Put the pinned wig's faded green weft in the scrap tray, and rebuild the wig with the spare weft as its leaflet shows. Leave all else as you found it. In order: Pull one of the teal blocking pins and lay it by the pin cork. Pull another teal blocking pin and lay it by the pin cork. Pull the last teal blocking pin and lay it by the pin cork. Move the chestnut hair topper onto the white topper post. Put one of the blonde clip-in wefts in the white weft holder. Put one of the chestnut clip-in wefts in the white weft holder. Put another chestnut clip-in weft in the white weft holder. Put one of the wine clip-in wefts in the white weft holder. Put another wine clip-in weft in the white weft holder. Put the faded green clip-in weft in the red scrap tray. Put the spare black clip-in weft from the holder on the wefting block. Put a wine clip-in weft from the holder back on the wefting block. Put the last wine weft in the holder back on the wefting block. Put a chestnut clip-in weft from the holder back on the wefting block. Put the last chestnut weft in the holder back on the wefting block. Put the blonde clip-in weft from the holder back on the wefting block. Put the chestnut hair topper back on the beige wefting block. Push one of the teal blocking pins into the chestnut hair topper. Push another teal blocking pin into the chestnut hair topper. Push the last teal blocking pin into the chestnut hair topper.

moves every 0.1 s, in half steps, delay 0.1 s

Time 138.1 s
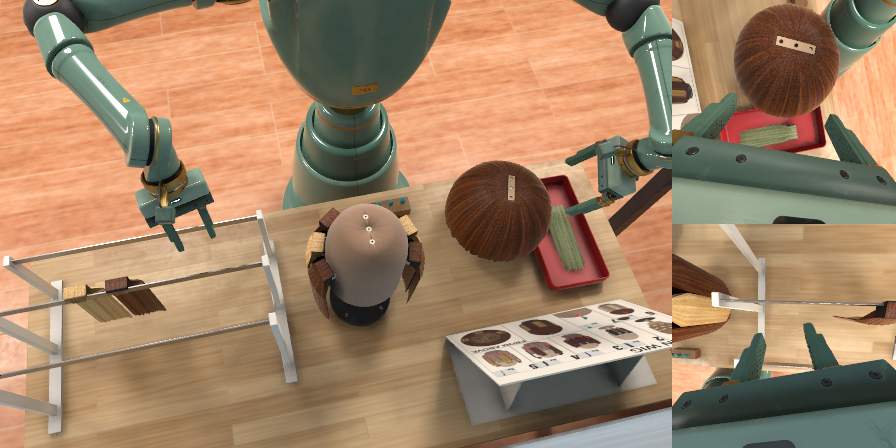C564 R434720341515593467409500458048e384664417 L619746383451587509518500598110e641688450

R397498466498520501500
R397498466498520501500
R400502467497520499500
R400506467497520499500
R420516472498516501500
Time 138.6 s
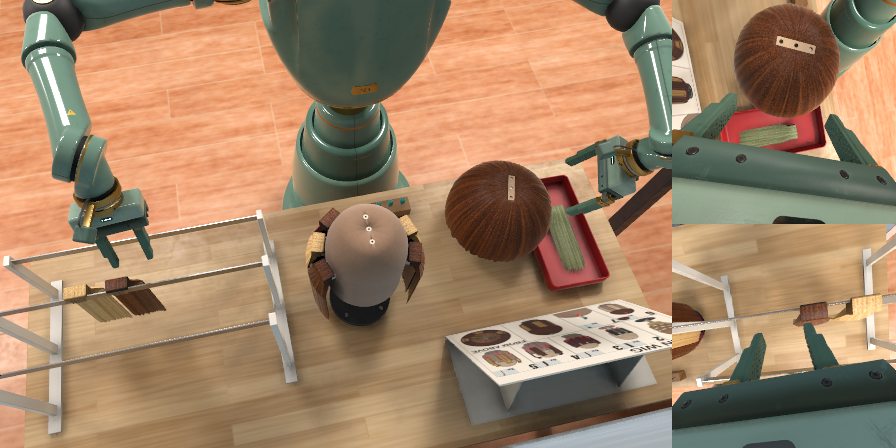C564 R407720332510592463403500475048e382667422 L619746383451587509518500598110e641688450

R459526482e503498491
R490524492e502498492
Re499498496
hold
hold
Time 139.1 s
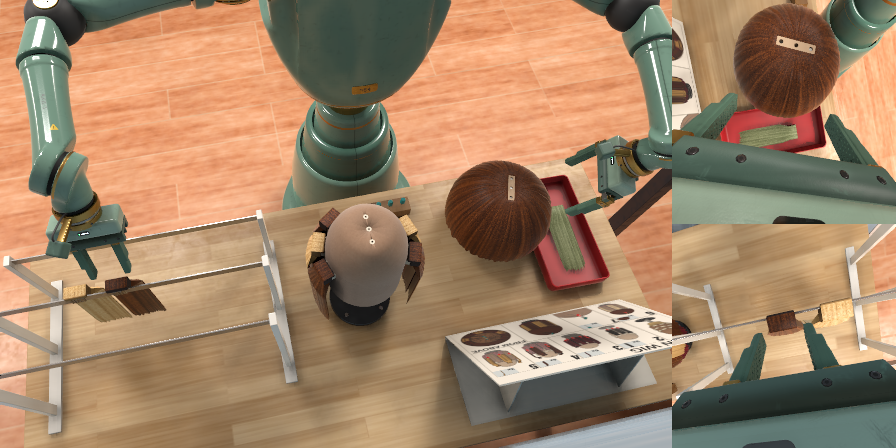C564 R399725329507592462402500480048e382667421 L619746383451587509518500598110e641688450

R500500500
R502510496
R504528488
R504536485
R504530488
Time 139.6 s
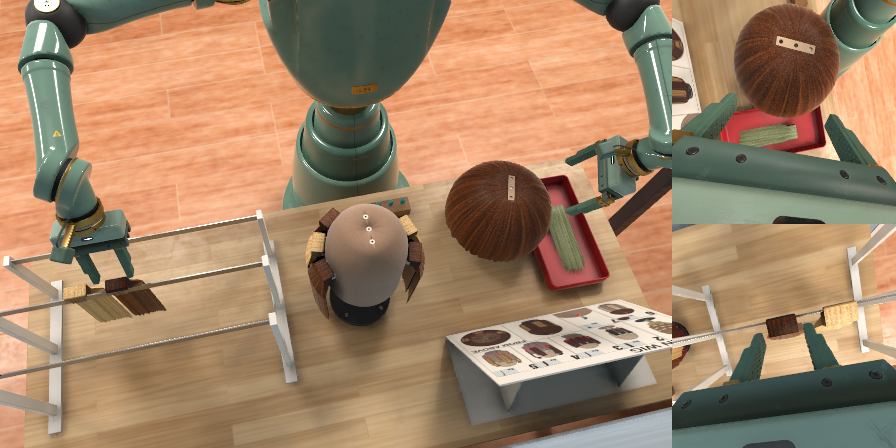C564 R400729327507592462402500480048e383668419 L619746383451587509518500598110e641688450

R503516493
hold
R500500500
R500500500500500500460
R500500500500500500460
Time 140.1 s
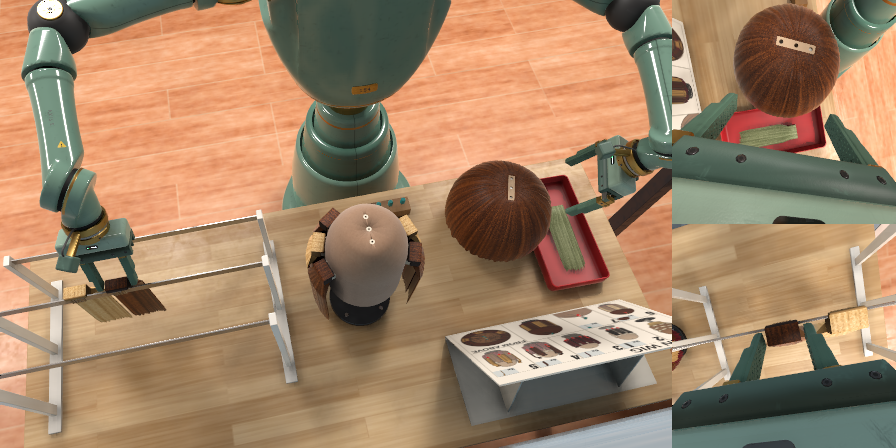C564 R400732326507592462402499480048e384668417 L619746383451587509518500598110e641688450

R498498501500500500460
R498498501500500500490
R500496500500500500490
R501488502503500501490
R501480502504500499500
R499474503506500501500
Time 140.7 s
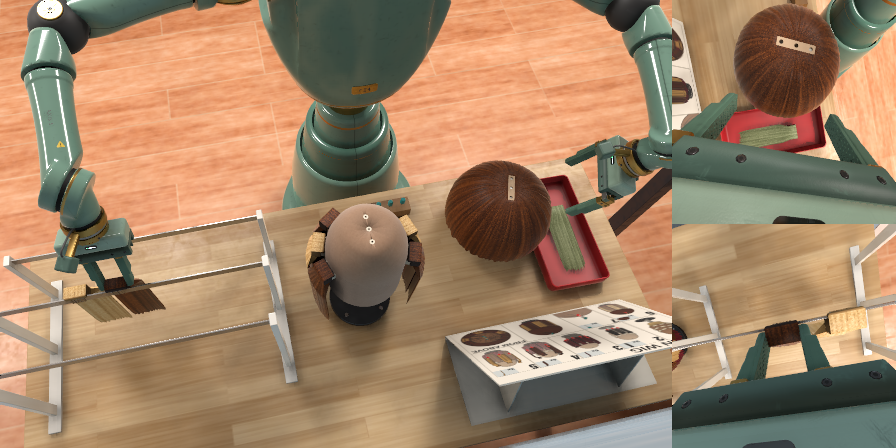C564 R400731326507593464402500480037e385668417 L619746383451587509518500598110e641688450

R505476507506500501500
R531482527504500502500
R557488548
R569494548
R565496531502500499500
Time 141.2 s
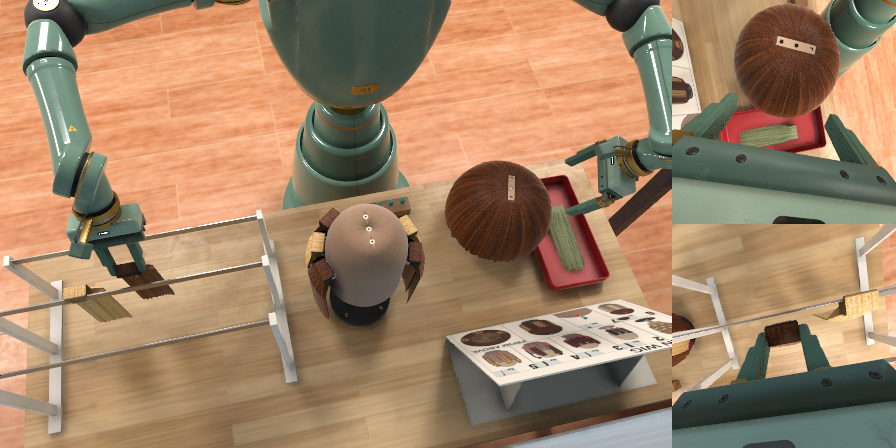C564 R408726332506594466402499480037e383667419 L619746383451587509518500598110e641688450

R561500522e504490492 Le500502500
R564500519
R582498524
R601498528
R611500528
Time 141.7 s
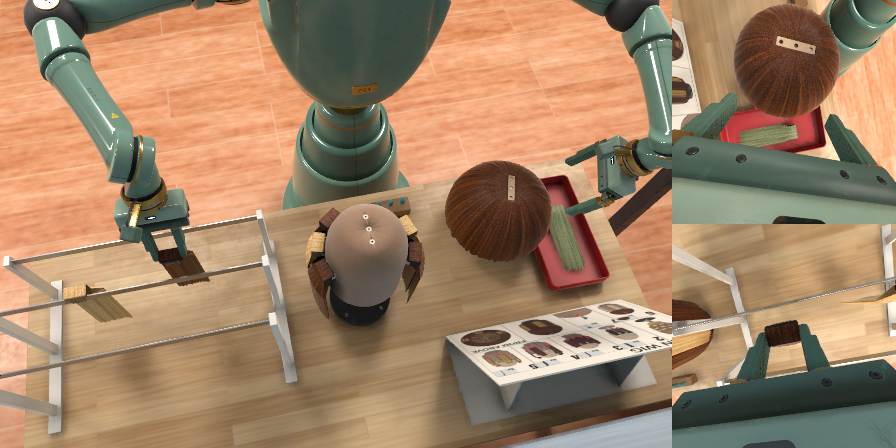C564 R427726338506594467402499480037e384665418 L619746383451587509518500598110e641689450

R612500530e533480456
R612500533e539476451
R609498535e544476451
R604500543
R604498553
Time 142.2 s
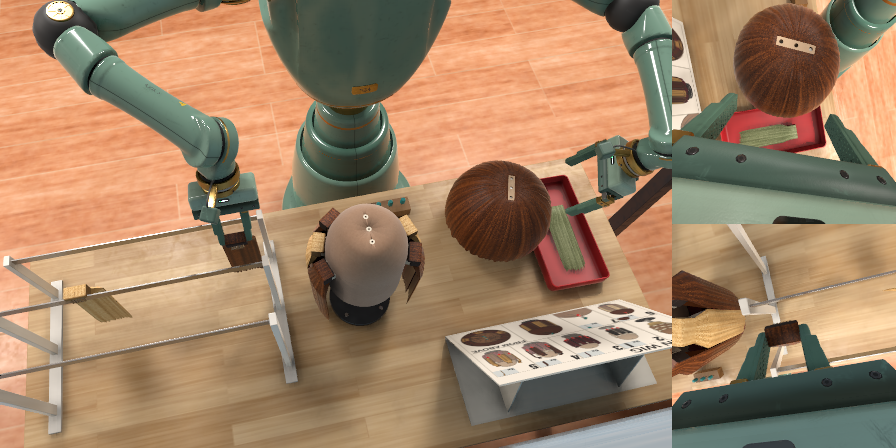C564 R456726346506594467402499480037e393660406 L619746383451587509518500598110e641689450

R599496561
R594498567
R593498569
R593498569e575478454
R592498568500502500500
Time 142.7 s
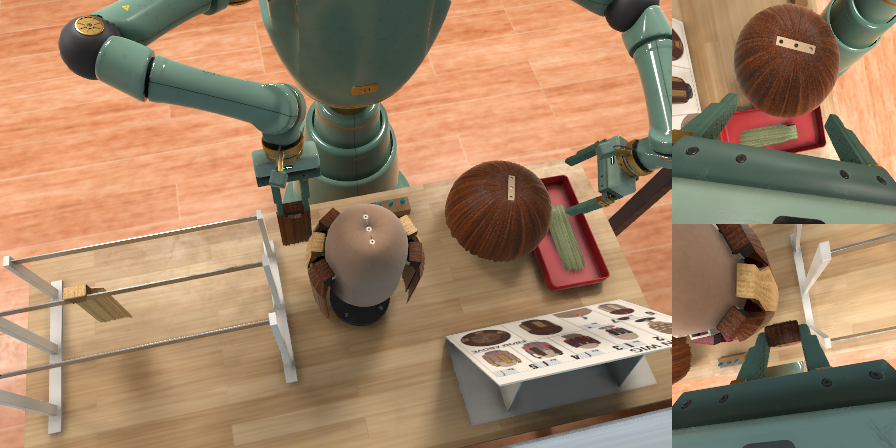C564 R482726362506594467402499480037e407656394 L619746383451587509518500598110e641689450

R593498565500504500500
R598498554500512500500
R595498539500522500500
R583498523502530499500
R571498512499532498500
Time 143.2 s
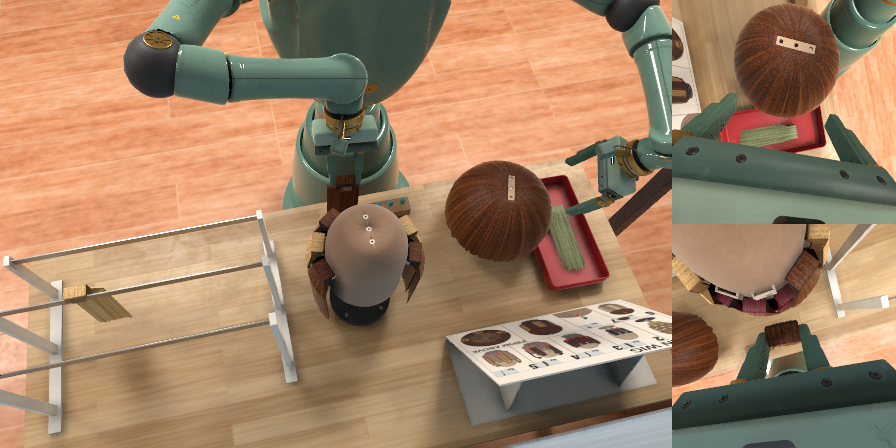C564 R506725376502594466400499492037e434653382 L619746383451587509518500598110e641689450

R553498503499528498500
R539500497499526498500
R532500493500524500500
R530500494500522500500
R527498494500522500500
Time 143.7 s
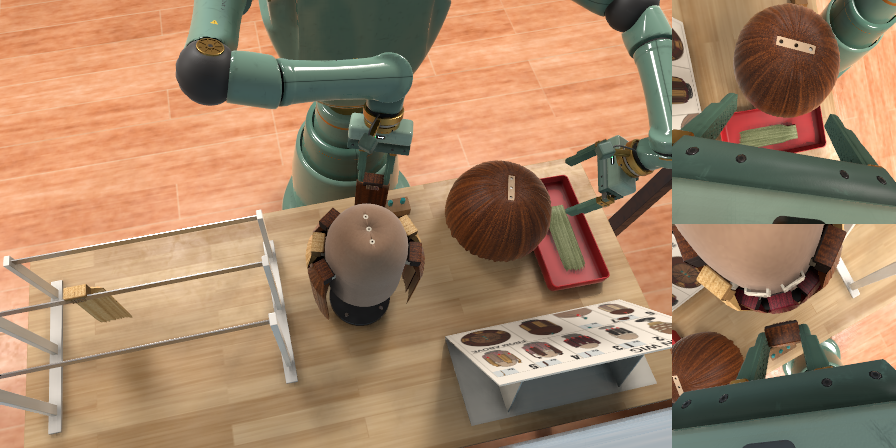C564 R518725375494594467401499517037e453654380 L619746383451587509518500598110e641689450

R524498493499522498500
R523498491499520498500
R521498488500520500500
R517498479500520500500
R510500469500518500500
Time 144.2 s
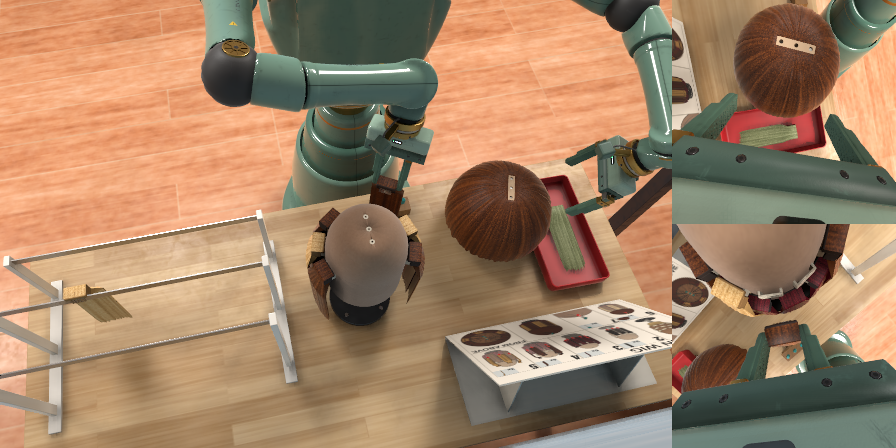C564 R525725373488594469407499536037e461655380 L619746383451587509518500598110e641689450

R498500465
R489498469497504499500
R489498481
hold
hold
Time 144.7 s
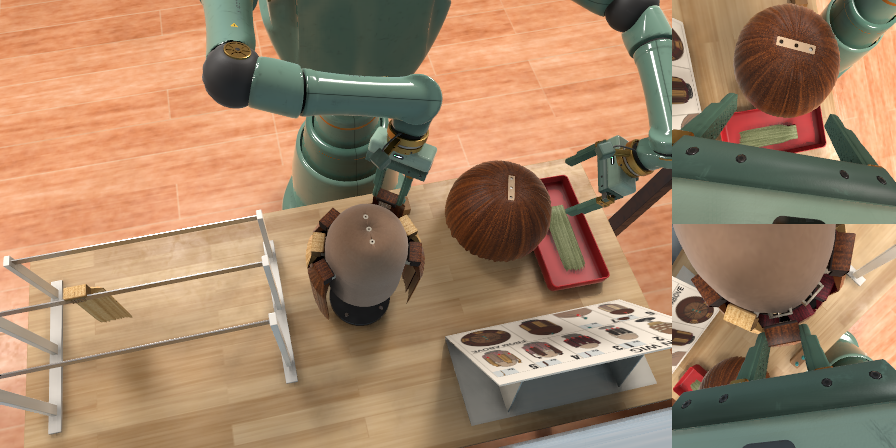C564 R524725366486594469409500542037e462656380 L619746383451587509518500598110e641689450

hold
R495500493
R493500486
R494500485
R496502491
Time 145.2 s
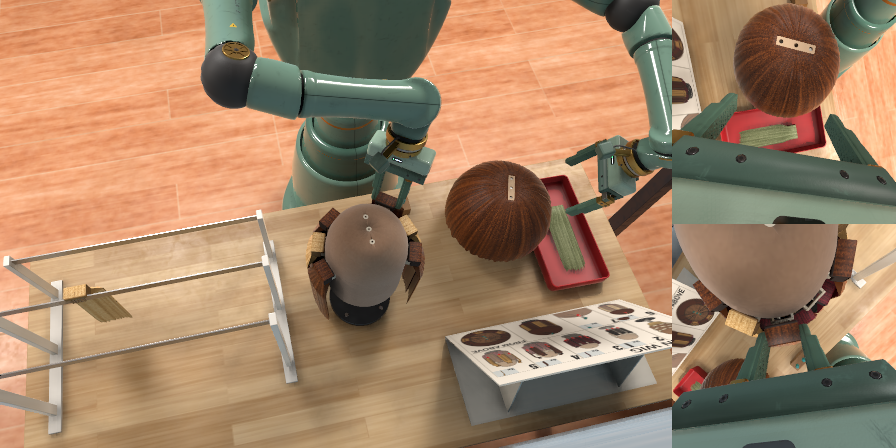C564 R523725364486594469409500542037e461656380 L619746383451587509518500598110e641689450

R498504497
R497508499
R498510501
R500512500
hold
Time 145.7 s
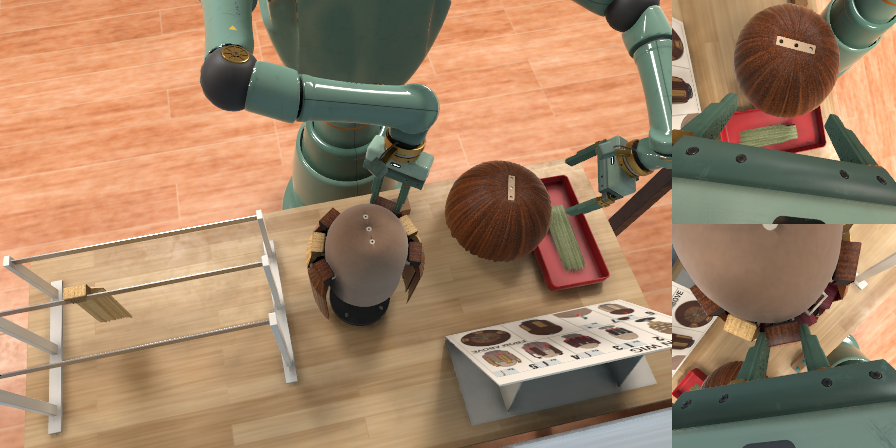C564 R523728363486594469409500542037e461657380 L619746383451587509518500598110e641689450

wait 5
R498498501
hold
hold
hold
R499504503
R499508503
